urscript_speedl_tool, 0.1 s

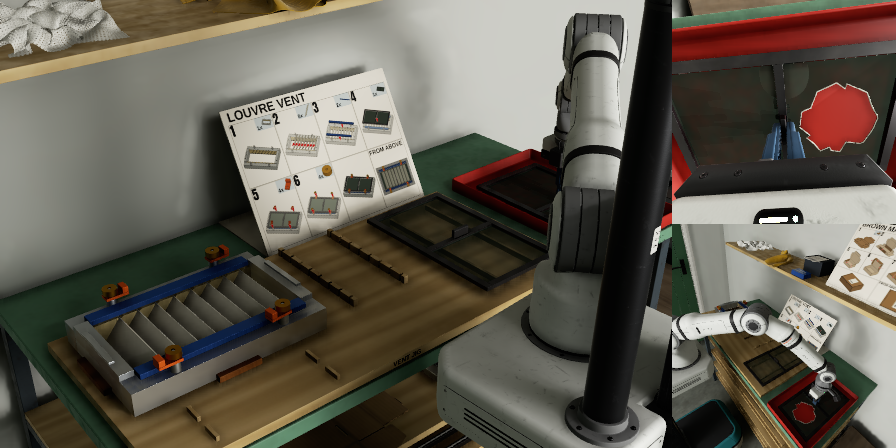R 488 859 1713, 1 100 1, 61 0 -79, 7. Camera 886, -1 48 88, 100 1 0

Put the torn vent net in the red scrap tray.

speedl(in_tool([0.000, 0.000, 0.000, 0.00, 0.00, 0.00]), a=5)
rq_move(150)
